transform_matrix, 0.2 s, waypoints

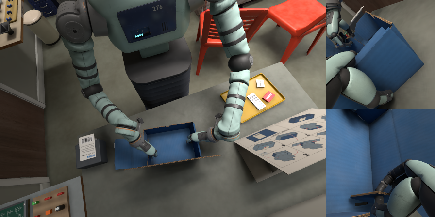R 450 -152 50, 17 -17 -97, 76 65 3, 0, tips 11 30 91, 17 42 92, 5 39 52. L 435 66 18, -1 -13 -99, 10 99 -13, 17, tips 12 -26 104, 17 -55 105, 3 -57 104. Base. Camera 555 -33 803, -38 -1 -93, 25 96 -11
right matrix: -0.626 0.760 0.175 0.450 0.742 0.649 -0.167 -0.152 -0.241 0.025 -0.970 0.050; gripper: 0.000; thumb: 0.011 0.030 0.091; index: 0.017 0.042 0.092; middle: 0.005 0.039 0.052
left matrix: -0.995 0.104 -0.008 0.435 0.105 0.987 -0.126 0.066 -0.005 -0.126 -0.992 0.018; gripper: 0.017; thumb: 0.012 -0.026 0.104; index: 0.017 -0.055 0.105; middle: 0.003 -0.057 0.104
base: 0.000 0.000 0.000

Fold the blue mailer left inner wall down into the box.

right matrix: -0.624 0.763 0.171 0.451 0.745 0.646 -0.167 -0.153 -0.238 0.023 -0.971 0.049; thumb: 0.019 0.050 0.077; index: 0.020 0.026 0.079; middle: 0.005 0.038 0.052
left matrix: -0.993 0.111 -0.025 0.434 0.113 0.987 -0.115 0.071 0.012 -0.117 -0.993 0.002; gripper: 0.000; thumb: 0.014 -0.035 0.101; index: 0.017 -0.051 0.103; middle: 0.004 -0.058 0.104
base: 0.001 0.001 0.000
